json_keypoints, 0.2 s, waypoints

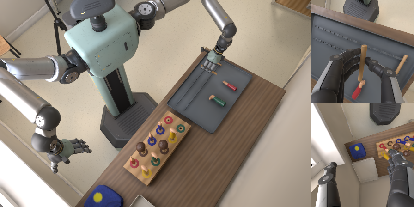R 431 -440 463, 0 0 -100, 0 100 0, 126, tips 0 -75 145, 23 74 147, 0 74 147, -23 74 147. L 346 465 103, -12 -34 -93, -46 85 -25, 8, tips 0 14 144, 23 -11 147, 0 -11 147, -23 -12 146. Base. Camera 881 -292 1454, -37 24 -90, 64 76 -6
{"right": {"points": [431.5, -439.6, 582.6, 431.2, -512.7, 462.7, 431.3, -366.6, 462.6], "thumb": [0.0, -75.3, 145.1], "index": [23.0, 73.7, 146.7], "middle": [0.0, 73.7, 146.7], "ring": [-23.0, 73.7, 146.7]}, "left": {"points": [360.7, 505.2, 215.1, 339.9, 476.8, 99.5, 352.8, 453.2, 106.4], "thumb": [0.0, 14.2, 144.4], "index": [23.0, -10.7, 146.7], "middle": [0.0, -11.2, 146.6], "ring": [-23.0, -12.1, 146.4]}, "base": [0.0, 0.0, 0.000]}

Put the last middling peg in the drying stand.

{"right": {"points": [431.4, -439.7, 582.6, 431.1, -512.8, 462.6, 431.2, -366.7, 462.6], "index": [23.0, 73.6, 146.8], "middle": [0.0, 73.6, 146.8], "ring": [-23.0, 73.6, 146.8]}, "left": {"points": [381.7, 484.2, 220.2, 358.3, 438.0, 111.5, 369.5, 422.6, 117.5], "thumb": [0.0, 3.0, 139.9], "index": [23.0, -5.0, 144.1], "middle": [0.0, -4.6, 144.0], "ring": [-23.0, -6.5, 144.5]}, "base": [0.1, -0.2, 0.000]}
